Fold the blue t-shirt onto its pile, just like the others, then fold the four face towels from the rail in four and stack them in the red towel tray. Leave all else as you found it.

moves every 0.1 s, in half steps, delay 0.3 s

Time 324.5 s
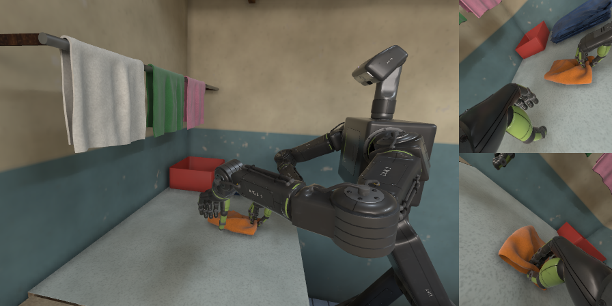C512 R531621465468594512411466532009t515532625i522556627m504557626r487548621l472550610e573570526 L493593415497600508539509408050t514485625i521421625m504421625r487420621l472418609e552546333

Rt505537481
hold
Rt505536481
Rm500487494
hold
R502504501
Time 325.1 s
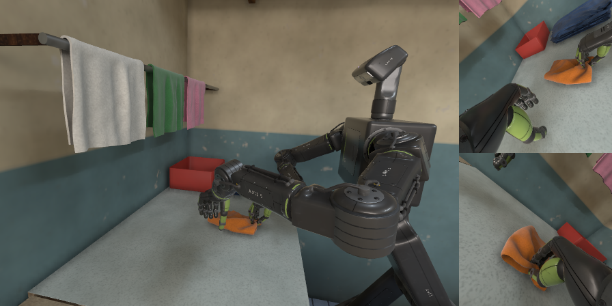C512 R531621464468594511411466532002t515537624i520555626m504554626r487547621l472549610e573570526 L493593415497600508539509408050t514485625i521421625m504421625r487420621l472418609e552546333

R503496503i499476489
R503484503
R501468502
R499454502t505536482e488478503
R495446503501500502500e485470506
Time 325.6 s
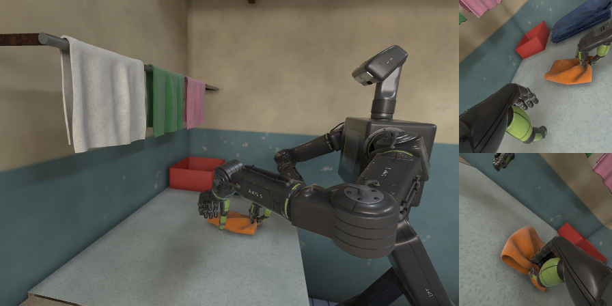C512 R531619464469594511411467532000t515538624i521554626m502552625r487547621l472549610e573569527 L493594415497600508539509408050t514485625i521421625m504421625r487420621l472418609e552546333

R493442504501498502500
R486440508501498502500m503489495
R480442511501498502500
R475446515501496504500
R474446517m502488494e495460520
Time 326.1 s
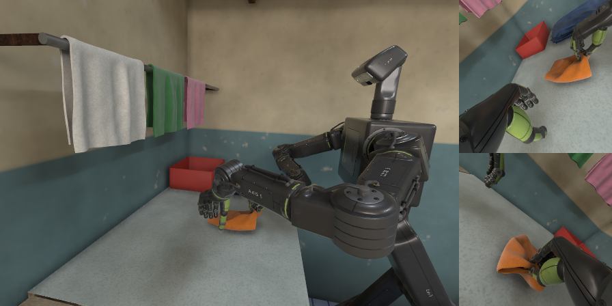C512 R528605465468594511411466531000t515539624i521555626m502552625r487547621l472549610e570562529 L493593415497600508539509408050t514485625i521421625m504421625r487420621l472418609e552546333

R472446520501496502500e496456522
R472446518499496502500
R476446519499498504500
R480444520501498504500
R483446523501498502500
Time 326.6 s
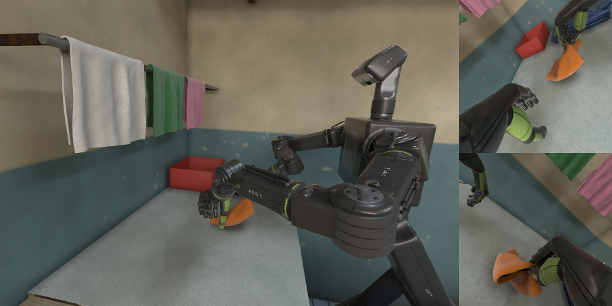C512 R520591470466593511411464528000t516539624i521555626m505553626r487547621l472549610e569552534 L493594415497600508539509408050t514485625i521421625m504421625r487420621l472418609e552546333

R483446523501498502500
R486446524501498504500e508466521
R486446526e508462523
R489446528501498502500
R489446530501498502500
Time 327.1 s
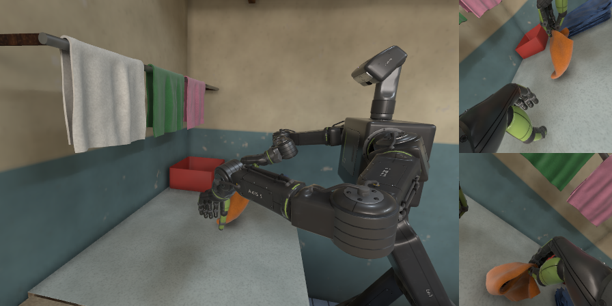C512 R515577475463592511411462526000t516539624i521555626m505553626r487547621l472549610e571544540 L493593415497600508539509408050t514485625i521421625m504421625r487420621l472418609e552546333

R490444534499498504500
R492446533
R496450532501498502500
R496456530e518474522
R498466523501500502500e513476517
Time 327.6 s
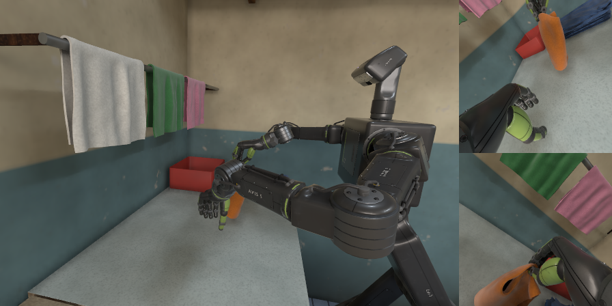C512 R511563483461592510412460524000t516539624i521555626m505553626r487547621l472549610e575536546 L493593415497600508539509408050t514485625i521421625m504421625r487420621l472418609e552546333

R500476516501500502500
R503488510
hold
hold
hold
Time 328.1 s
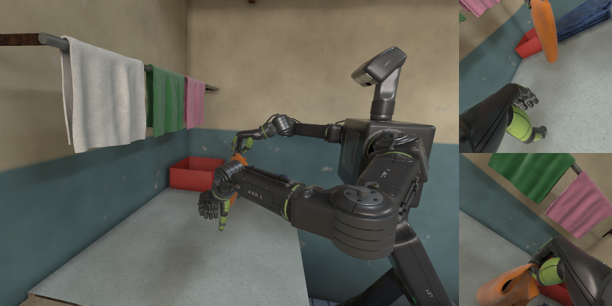C512 R510555489460591510412459523000t516539624i521555626m505553626r487547621l472549610e578531550 L493593415497600508539509408050t514485625i521421625m504421625r487420621l472418609e552547332

hold
hold
hold
hold
hold
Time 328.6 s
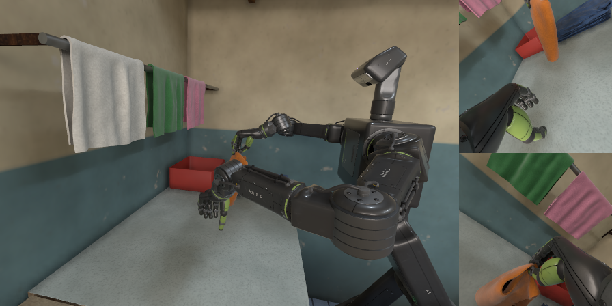C512 R510555489460591511412459523000t516539624i521555626m505553626r487547621l472549610e578531550 L493593415497600508539509408050t514485625i521421625m504421625r487420621l472418609e552546332

hold
hold
hold
hold
hold
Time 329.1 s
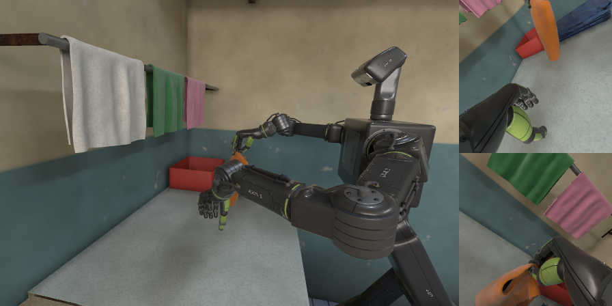C512 R510555489460591511412459523000t516539624i521555626m505553626r487547621l472549610e578531550 L493593415497600508539509408050t514485625i521421625m504421625r487420621l472418609e552546332

hold
hold
hold
hold
hold
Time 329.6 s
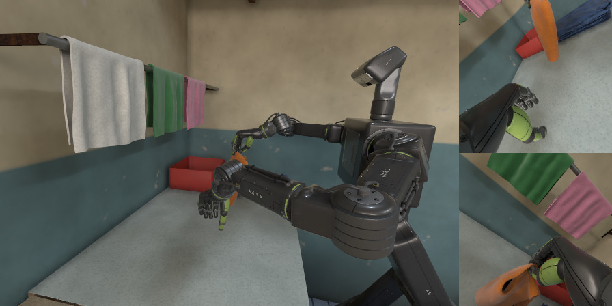C512 R510555489460591511412459523000t516539624i521555626m505553626r487547621l472549610e578531550 L493593415497600508539509408050t514485625i521421625m504421625r487420621l472418609e552546332

hold
hold
hold
hold
hold
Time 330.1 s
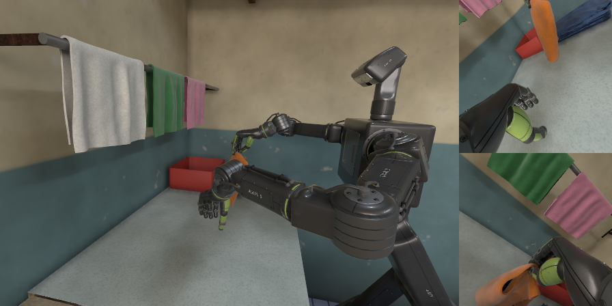C512 R510555489460591511412459523000t516539624i521555626m505553626r487547621l472549610e578531550 L493593415497600508539509408050t514485625i521421625m504421625r487420621l472418609e552546332

hold
hold
hold
hold
hold
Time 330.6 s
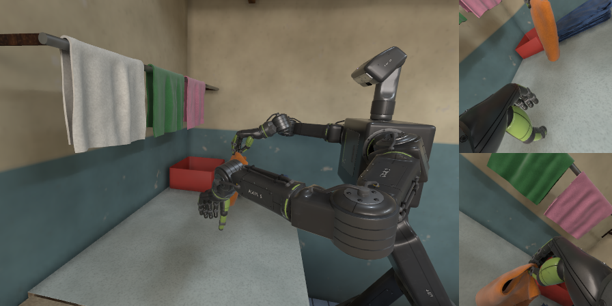C512 R510555489460591511412459523000t516539624i521555626m505553626r487547621l472549610e578531550 L493593415497600508539509408050t514485625i521421625m504421625r487420621l472418609e552546332

hold
hold
hold
hold
hold
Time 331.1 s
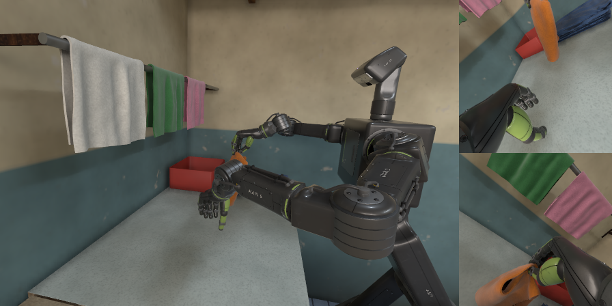C512 R510555489460591511412459523000t516539624i521555626m505553626r487547621l472549610e578531550 L493593415497600508539509408050t514485625i521421625m504421625r487420621l472418609e552546332

hold
hold
hold
hold
hold
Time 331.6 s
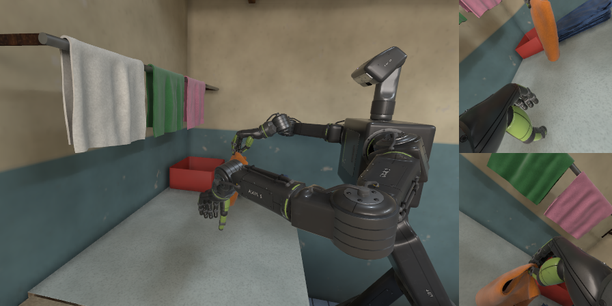C512 R510555489460591511412459523000t516539624i521555626m505553626r487547621l472549610e578531550 L493593415497600508539509408050t514485625i521421625m504421625r487420621l472418609e552546332

hold
hold
hold
hold
hold
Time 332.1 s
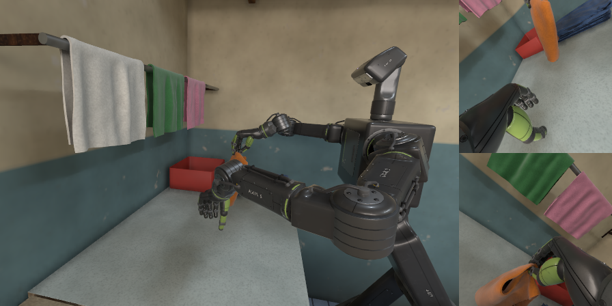C512 R510555489460591511412459523000t516539624i521555626m505553626r487547621l472549610e578531550 L493593415497600508539509408050t514485625i521421625m504421625r487420621l472418609e552546332

hold
hold
hold
R495498495 L500494494
R486498487 L498490484
R478498479499502498500 L497486472
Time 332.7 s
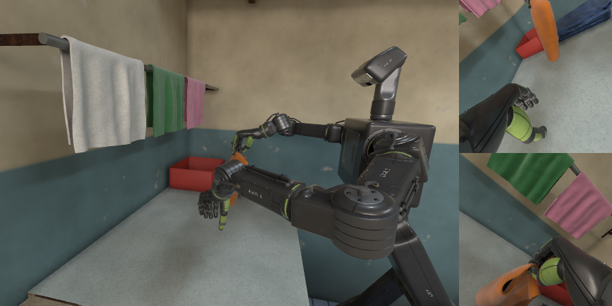C512 R510555489460591511412459523000t516539624i521555626m505553626r487547621l472549610e578531550 L493593415497600508539509408050t514485625i521421625m504421625r487420621l472418609e552546332

R472498472 L495484464
R466496468499502498500 L494482460
R465498464499504498500 L493480458
R465498464 L494480460
R465500464498502501500 L496482462
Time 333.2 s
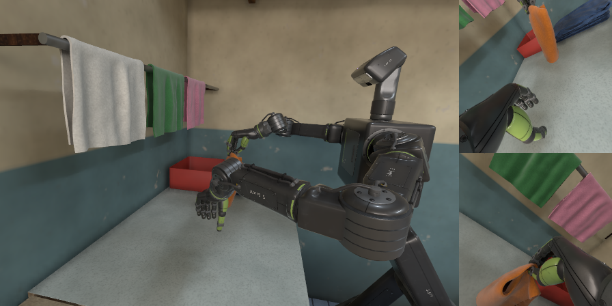C512 R503555482462592511412460524000t516539624i521555626m505553626r487547621l472549610e572531543 L491590407497600508539509408050t514485625i521421625m504421625r487420621l472418609e555545329

R465500464498502499500e474492455 L496482464
R467500463499504498500 L495482464
R468498465499504498500 L495484466
R470502465 L497486466
R471500462498502499500 L498484468
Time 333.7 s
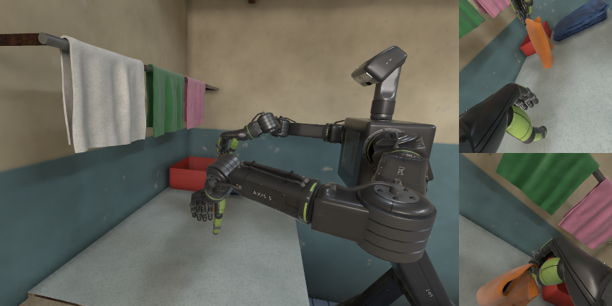C512 R493555472464593511412462528000t516539624i521555626m505553626r487547621l472549610e564530530 L489586396496600508539509408050t514485625i521421625m504421625r487420621l472418609e559542326

R473500462498504499500 L499484471
R474500464 L499486473
R474502464499502498500 L499486473
R474504464499504498500e487492445 L500488475
R475504461499504498500e488482439 L500488477e503492497
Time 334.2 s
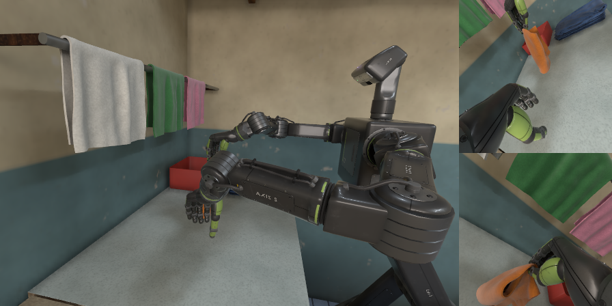C512 R484556461466593511412464531000t516539624i521555626m505553626r487547621l472549610e558530517 L488583387497600508539509408050t514485625i521421625m504421625r487420621l472418609e561541324

R475506459497506497500e488480433 L503488479
R474510455497508497500e493490427 L502486477
R475520453497508497500e495506421 L504494478
R475522453497508497500 L505492480
R478524458497508497500 L506488482
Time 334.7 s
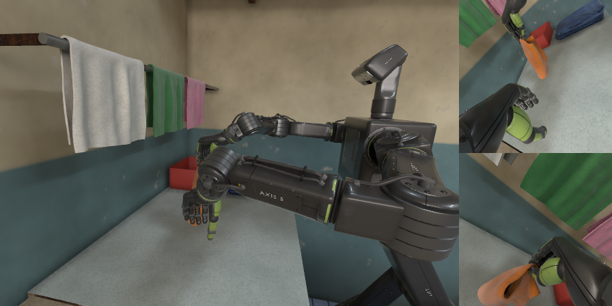C512 R476559450471595512412468536000t516539624i521554626m505553626r487547621l472549610e555527500 L488580380497600508539508408050t514485625i521421625m504421625r487420621l472418609e564539322

R485528467497508495500 L507492486
R492526479497506495500 L504494493
R501524489497504495500
R517524493496500493500 L502496501
R531524494495498491500
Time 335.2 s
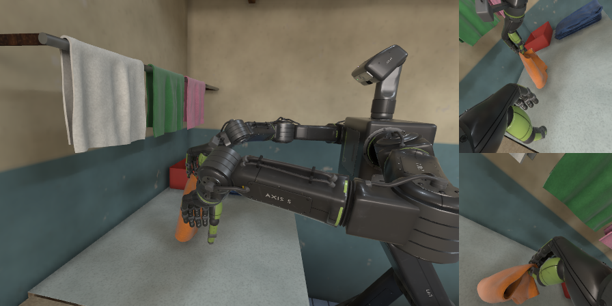C512 R470567439477597511413474543000t516539624i521554626m505553626r487547621l472549610e556530481 L488579375497600508539508408050t514485625i521421625m504421625r487420621l472418609e565538321

R543524491495496489500
R551524488495496489500
R555524487495496489500e496512518
R555526487495496489500e499512519
R551528490495496491500
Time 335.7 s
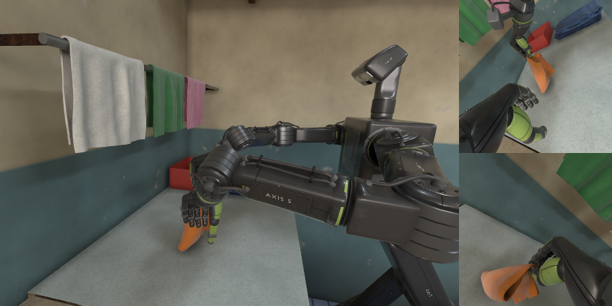C512 R479575436485599507411483542000t516539624i521554626m505553626r487547621l472549610e556534484 L488579376497600508539508408050t514485625i521421625m504421625r487420621l472418609e565538321

R545528492495496491500
R540530494496494493500t504535481
R539532492498494494500
R539534492498494494500
R537534492498494494500
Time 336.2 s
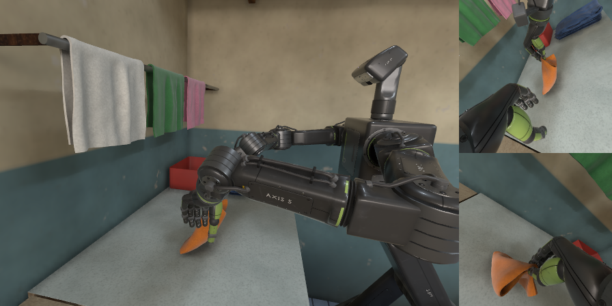C512 R491583432493600502408492538000t516539624i521554626m505552626r487547621l472549610e556539490 L488579375497600508539508408050t514485625i521421625m504421625r487420621l472418609e565538321

R537534492498494494500
R537536492498494494500
R536536495499494496500e504518507
R536536495497492497500
R538536494498492499500
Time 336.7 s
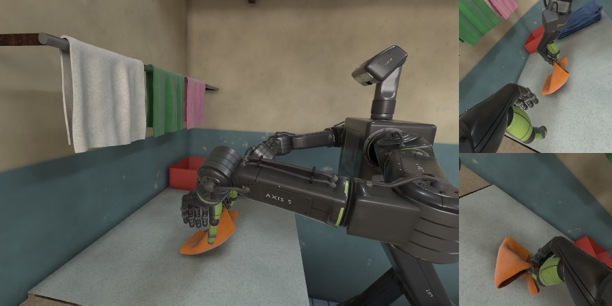C512 R501593430497600501406497533000t516539624i521554626m505552626r487547621l472549610e556546493 L488579375497600508539508408050t514485625i521421625m504421625r487420621l472418609e565538321

R537538492501494502500e509536502
R535536493502494508500
R537538492503494512500
R538538494503494512500e512536497
R536538495503494512500e517548495
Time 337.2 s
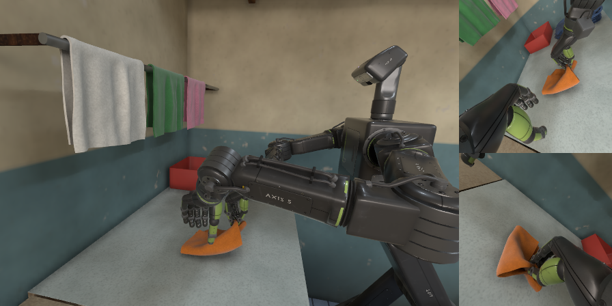C512 R511605427495600501404495526000t516539624i521554626m505552626r487547621l472549610e558554495 L488579375497600508539508408050t514485625i521421625m504421625r487420621l472418609e565538321

R531536494503494510500e521552494
R529532494503496510500e521548494
R524524496502496508500e517538495
R518516497502496506500e514528496
R510508499
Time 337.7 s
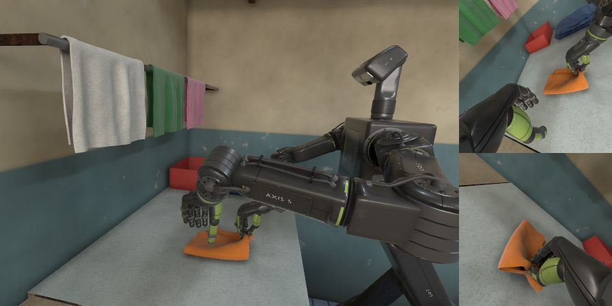C512 R519614426485599503404485522000t517539624i521554626m505552626r487547621l472549610e563565495 L488579375497600508539508408050t514485625i521421625m504421625r487420621l472418609e565538321

hold
hold
hold
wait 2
L503496505
hold
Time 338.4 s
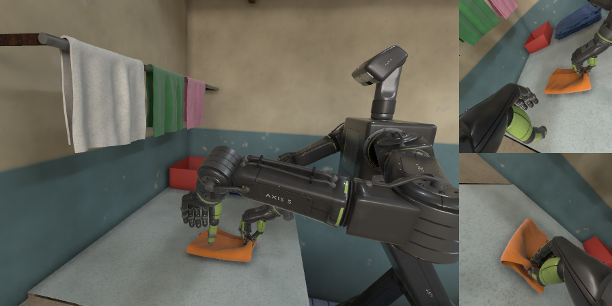C512 R520617425483598503404483520000t517539624i521554626m505552626r487547621l472549610e565569495 L488579375497600508539508408050t514485625i521421625m504421625r487420621l472418609e565538321

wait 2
Rt503530485i498480491m500492495r500502501l499502500
Rt500510495i499497497m499505499r500509501l498511501
Rt498486500i500515499m500515500r498524501l499523501
Rt498477501i499519500m500519501r500524500l501526500
Rt499475501i500520499m500517500r501515499
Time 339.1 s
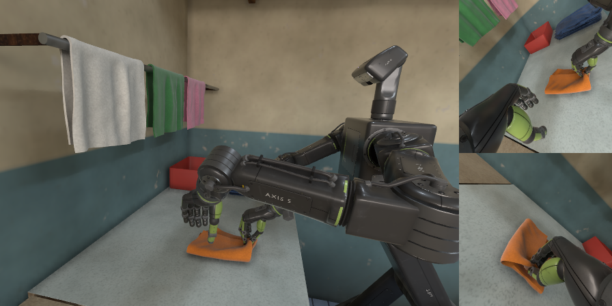C512 R520617425483598503404483520000t517539624i522555626m504552625r487548622l472550610e565569495 L488578376497600508539508408050t514485625i521421625m504421625r487420621l472418609e565538321

Rt500487500i500511499m500512499r502510499
Rt500497500m500506500l501503499
Ri500500501r500504500
Ri500499500
Ri500499500
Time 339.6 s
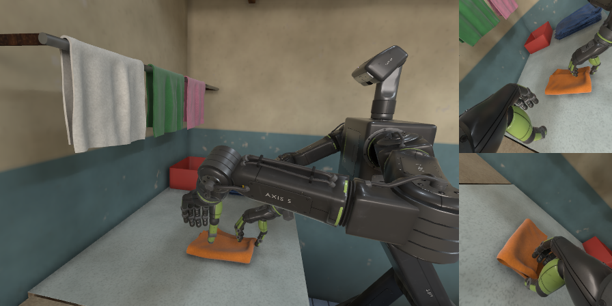C512 R521617425483598503404483520046t515516624i521577625m504576625r488576621l472578610e565569495 L488578376497600508539508408050t514485625i521421625m504421625r487420621l472418609e565538321

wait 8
R511490501
R519480503e506510498
R521470509500502500500e503506503
R519464516
R513456525
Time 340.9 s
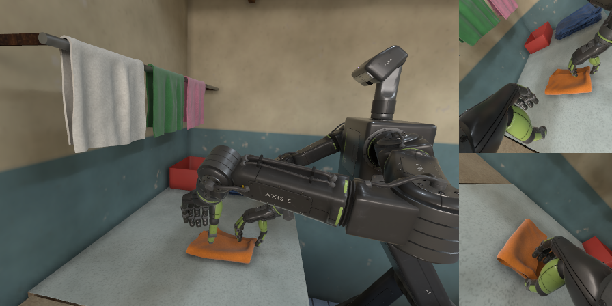C512 R522615425483598503404483520045t515517625i521576625m504577626r488577621l473579609e565570496 L488579376497600508539508408050t514485625i521421625m504421625r487420621l472418609e565538321

R509452535
R509454541
R509458543
R509466547501498502500
R507472548501496502500e500482548
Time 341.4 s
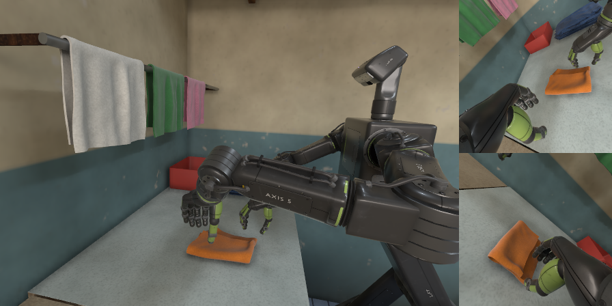C512 R525605431483598503404483521045t515517625i521576625m504577626r488577621l473579609e564567503 L488578376497600508539508408050t514485625i521421625m504421625r487420621l472418609e565538321

R503476549501496502500e503480549
R499478552501496502500
R496480555501496502500
R492480556500496500500
R489482559500496500500
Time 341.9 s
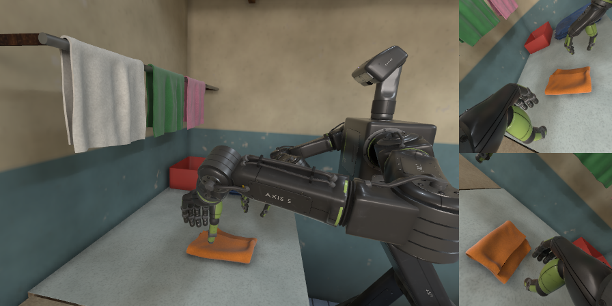C512 R526597444481598503404481518045t515517625i521576625m504577626r488577621l473579609e565563516 L488578376497600508539508408050t514485625i521421625m504421625r487420621l472418609e565538321

R489486561501496502500
R489490559501496502500e521480556
R488492555501496502500
R491494544
R494496531501498502500
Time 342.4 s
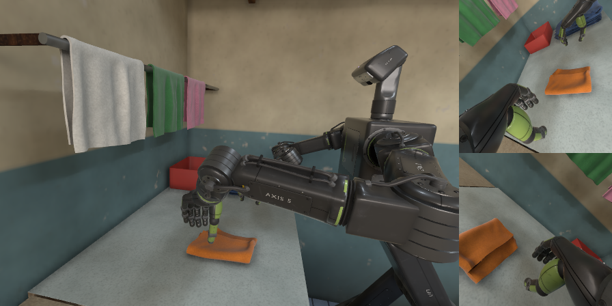C512 R523593460480598503403480514045t515517625i521576625m504577626r488577621l473579609e571559532 L488579376497600508539508408050t514485625i521421625m504421625r487420621l472418609e565538321

R498498515
hold
R502498501
hold
B501499499
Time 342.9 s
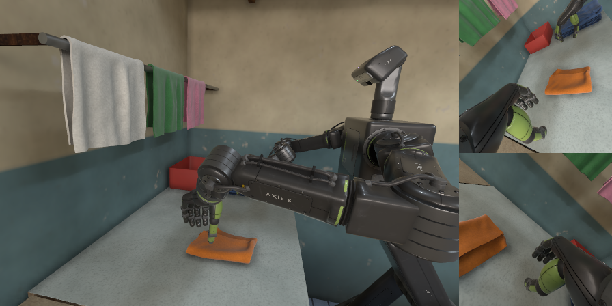C512 R520592468479598503403479512045t515517625i521576625m504577626r488577621l473579609e574558539 L488578376497600508539508408050t514485625i521421625m504421625r487420621l472418609e565538321

B507493492
B517483481
L499498511500500500500 B527473469
R496504516498500499500 B533466462
B533465461
B528470467
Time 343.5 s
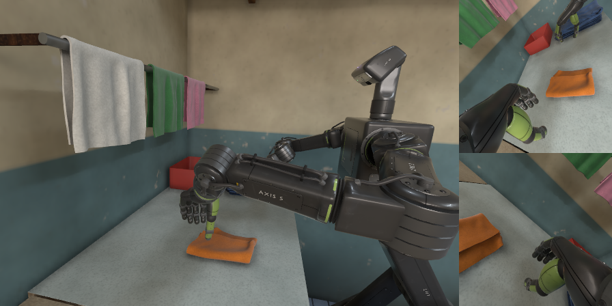C512 R519591477479598504404478516045t515517625i521576625m504577626r488577621l473579609e575558550 L483578386497600509535509407050t514485625i521421625m504421625r487420621l472418609e554538333

B519480477
hold
hold
L504498484
hold
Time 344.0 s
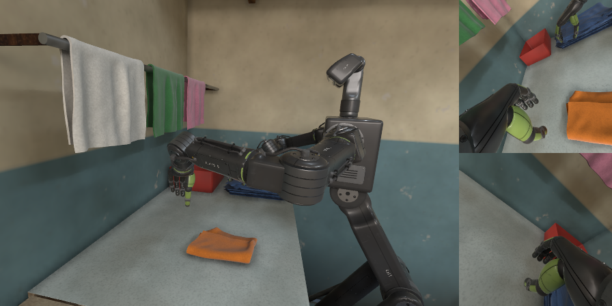C512 R514593511480598505406480527045t515517625i521577625m504577626r488577621l473579609e578558571 L467578426498600508524508403050t514485625i521421625m504421625r487420621l472418609e536538356

hold
hold
hold
hold
hold
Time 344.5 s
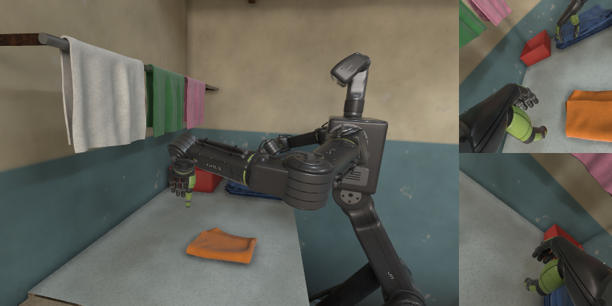C512 R514592508480598506406479527045t515517625i521577625m504577626r488577621l473579609e578558570 L468579422498600509524509403050t514485625i521421625m504421625r487420621l472418609e536538356

hold
R494494510 L506498515500498500500t501498500i500501500r500503500l500502500
R483488521499500498500 L509498533502496499500t501493499i500503500m500502500
R473482530497500497500 L512496546501492498500t500499500i500501500m499500500
R466478536498500494500 L517496556501490498500t500494499i500504500m500502500
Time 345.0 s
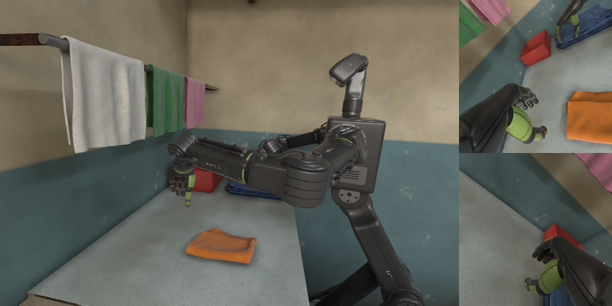C512 R514592508480598506406479527045t515517625i521576625m504577626r488577621l473579609e578557570 L468578422498600509525509404049t514485625i521421625m504421625r487420621l472419609e536538356

R461474541498500494500 L520498565503488497500t500502500i500501500m500501500
R459474546498502494500 L519498571503486497500
R458474551498502494500e501472512 L518496576503486497500
R460476550497500495500 L518496576503486497500
R463476549497500495500 L520498575503486497500
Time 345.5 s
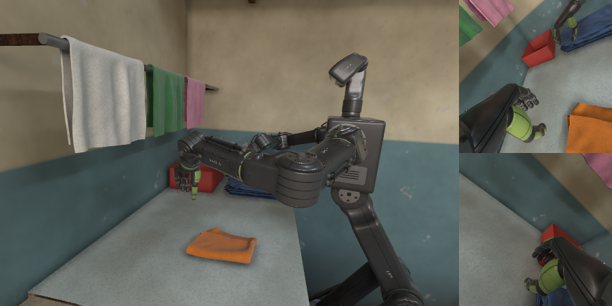C512 R505587518485599505405484527045t515517625i521577625m504577626r488577621l473579609e579553573 L472579437500599511533510406042t515481624i521424626m504423625r487423621l472420609e533540360

R467478548498500494500 L518498576505486497500
R470480550498502494500 L518498574505486497500
R474484550498502494500 L518498574503486497500e469500539
R478484549498500494500 L518498576503486497500e468500544
R480486551498500494500 L516496576503486497500
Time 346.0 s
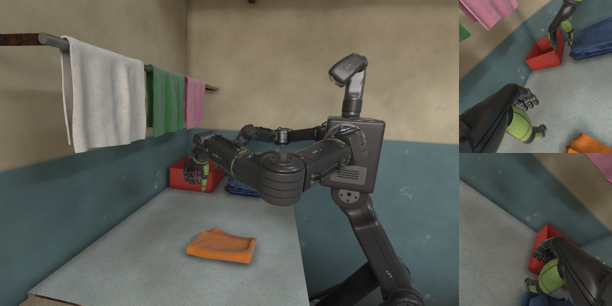C512 R494582531491600503404491528045t515517625i521577625m504577626r488577621l473579609e579547575 L476579458501599514546512412045t515483624i521424626m504423625r487423621l472420609e526542368

R484488550498502494500 L516498576503486497500
R489492551498502494500 L518498574503486497500
R495494549499500496500 L518498574504488499500
R499496550499498496500 L516498574504490499500
R501498551e516494512 L516500574503490497500
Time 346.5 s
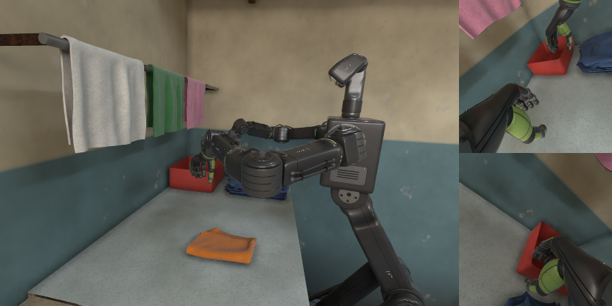C512 R488579544498600501404498529045t515517625i521576625m504577626r488577621l473579609e579544576 L480579479503598518558513419045t515483624i521424626m504423625r487423621l472420609e517544381

R504500553500498500500e516492514 L516500574503490497500
R507502556501496502500 L514500575503492497500
R507502556 L514502575503492497500
R507502558500498500500 L512502575504492499500
R510502560500498500500 L512504575504492499500
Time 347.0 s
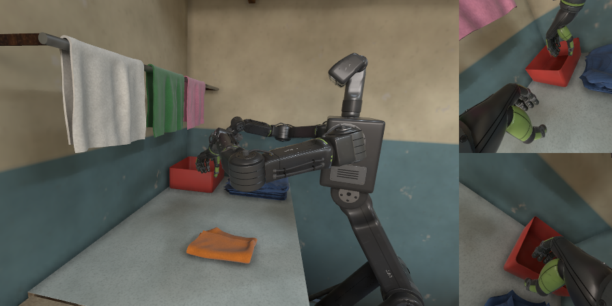C512 R487579558500600500404500527045t515517625i521576625m504577626r488577621l473579609e583542580 L483579499503598521565514426045t515483624i521424626m504423625r487423621l472420609e512547398

R510504560500498500500 L511504574503490497500
R509504558500496500500 L511504574503490497500
R511504557 L509504574504492499500e502500578
R511504555501498502500 L507506573504492499500e506498575
R510506553501498502500 L507506573503492497500
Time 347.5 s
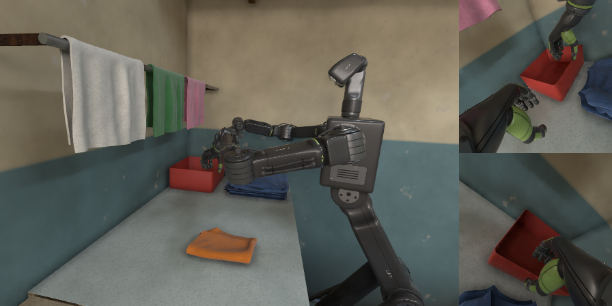C512 R489580575500600500403500525045t515517625i521577625m504577626r488577621l473579609e588543583 L486580521505597524572514432045t515483624i521424626m504423625r487423621l472420609e510549418

R509506549500496500500 L507506573503492497500
R510506545 L505506571504490499500
R509506541501498502500 L504508569504490499500
R508508537499498504500 L502510570504492499500
R507510533499500504500 L498510569502494499500e533488578
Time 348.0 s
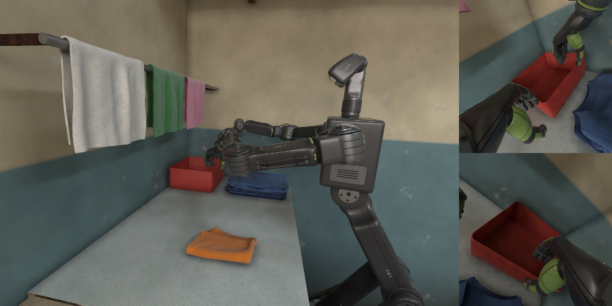C512 R491583591500600500402500522045t515517625i521577625m504577626r488577621l473579609e591543585 L487583544505596527578514439045t515483624i521424626m504423625r487423621l472420609e513549439

R506512529500500506500 L496512563502494499500e533476576
R506512523498500507500 L494512555e535470569
R507510517 L492508541502496501500e532474558
R505504509499500504500 L493502529502496501500e530484544
R502502501 L497500511
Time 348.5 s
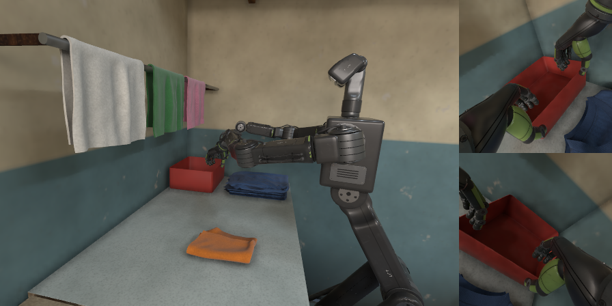C512 R492586600496600499402496521045t515517625i521576625m504577626r488577621l473579609e593546586 L486587561505596529581513443045t515483624i521424626m504423625r487423621l472420609e522545459

hold
hold
hold
hold
hold
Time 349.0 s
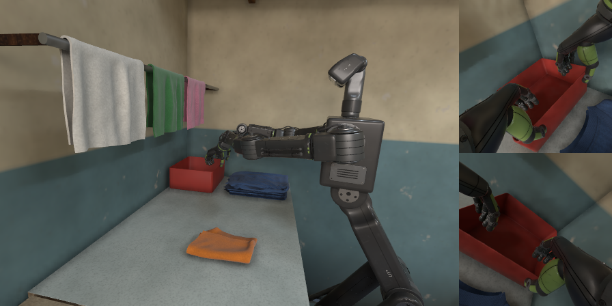C512 R493588603494600497402494521045t515517625i521577625m504577626r488577621l473579609e594546586 L485588567504595530582514445045t515483624i521424626m504423625r487423621l472420609e525543464

R503496495 L503498495
L502498493
hold
hold
R501496496
hold
